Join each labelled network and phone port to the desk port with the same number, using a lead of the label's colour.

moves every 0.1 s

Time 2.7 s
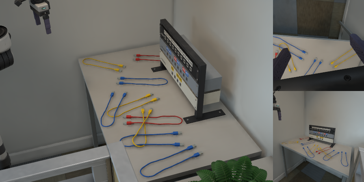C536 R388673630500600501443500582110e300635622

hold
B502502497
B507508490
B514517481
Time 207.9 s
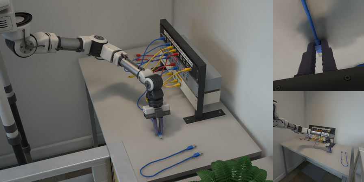C536 R516769553508594467596501526012e446701633

R509508502
R507510502
R505511502
R505509502e501499499
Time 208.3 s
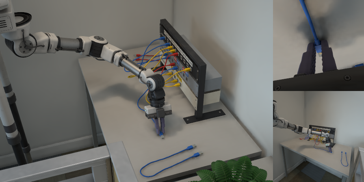C536 R518769553508594466596501526012e446701632

R505506502
R504505502
hold
hold
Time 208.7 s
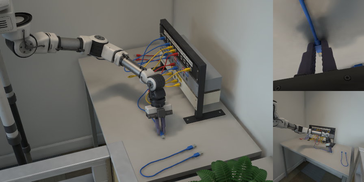C536 R519769553509594467596501526012e447700632

R495493496501495499500
R486482489501490499500
R471476479500483500500
R459477477500477500500e494493513
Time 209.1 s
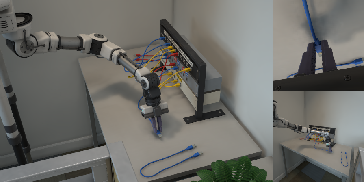C536 R513763549514594469592500539012e446699635

R457475493500474500500e489492521
R462470515499473501500e482491529
R469466535499473501500e474491537
R473464546500475501500e470489538
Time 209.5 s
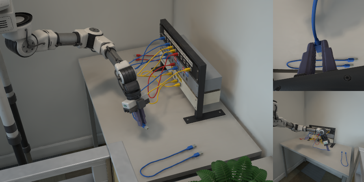C536 R497751552525594476571499571012e439695646

R475464551500476501500e467487538
R476464552500476501500e465486536
R477464552500475501500e464486533
R478464553500476501500e463485529
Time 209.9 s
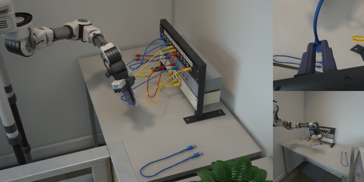C536 R486737573532594485543500590012e424690661

R483465556500477501500e462485526
R489466558500478501500e462483524
R497468560500480501500e463483521
R503470561501483501500
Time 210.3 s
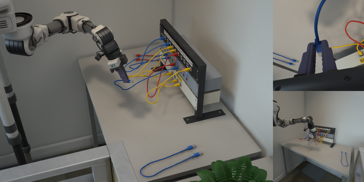C536 R481722596534594495513500599012e408683671

R510472561501485500500
R515474560500487500500
R519476560500488500500e482486507
R520477560500489500500e487484505
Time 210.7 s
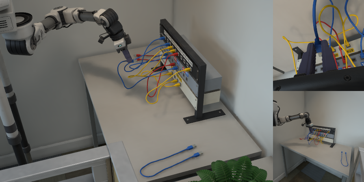C536 R486711621534594502494500600012e398678676

R521477559501489500500
R522478559501490500500
R529487556501493499500
R536496551501497497500e508497498
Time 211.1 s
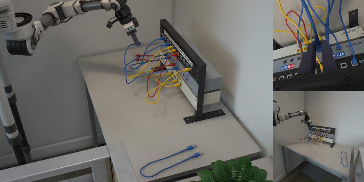C536 R496703645534594507480500598012e397674676

R540507539501499496500e517500495
R541514528501500497500e522503493
R538516519501498498500e522506492
R533515513501496498500e524504491
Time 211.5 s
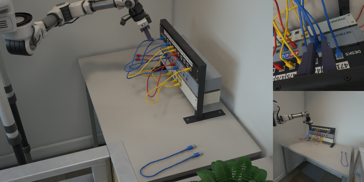C536 R512707659537593507479501598012e405675674

R529513509501494498500e522503491
R525512507501493499500e521501491
R516507504
R506503501
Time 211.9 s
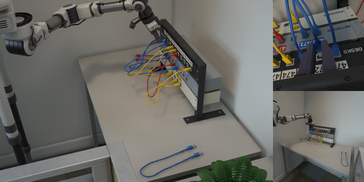C536 R522711662537592511471500596012e413675670

hold
R500500499
hold
hold
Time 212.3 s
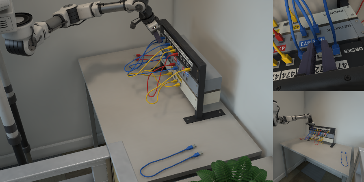C536 R522711662538592511471500596012e413675670

hold
R501500500
hold
hold
hold
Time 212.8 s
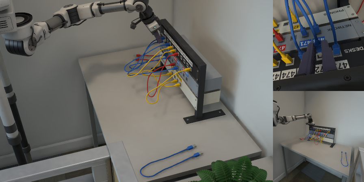C536 R522711662538592511471500596012e413675670

R503500499499500502500
R506501498499500504500
R508502499
R507503501
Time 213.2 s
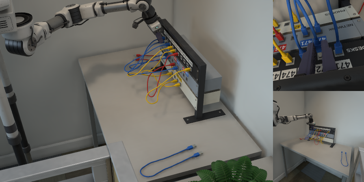C536 R524712661534593511471500596012e417674669

R507502502
R509501503
R509501503501500498500
hold
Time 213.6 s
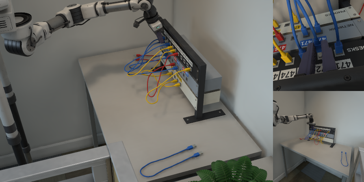C536 R525711661532594510471500596012e418674667

hold
R502501501
R497500499
R496500499500500498500
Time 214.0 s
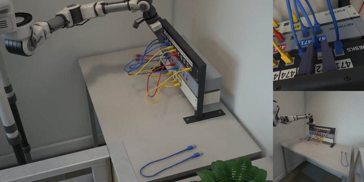C536 R525712661534593511471499596012e417675668

hold
hold
hold
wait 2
R499499500
